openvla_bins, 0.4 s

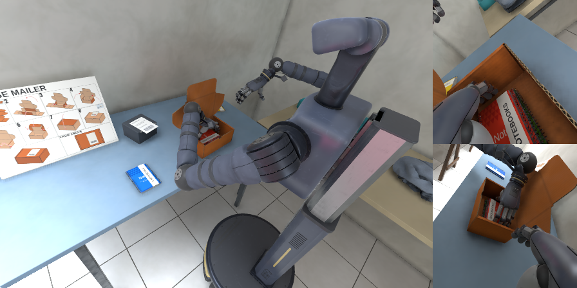R 191 -229 1113, -14 75 65, -89 20 -42, 96, tips 15 -32 111, 21 125 112, 4 126 113, -13 126 109, -30 122 88. L -48 -35 1062, -15 74 66, -70 39 -60, 96, tips 15 32 111, 21 -125 111, 4 -126 112, -13 -126 109, -29 -120 89. Base. Camera 703, 15 -74 -65

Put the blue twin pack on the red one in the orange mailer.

128 128 128 128 128 128 255 128 128 128 128 128 128 128 128 128 128 128 128 128 128 128 141 84 82 129 128 126 255 129 130 125 128 126 126 128 126 126 128 126 126 127 126 126 128 128 128
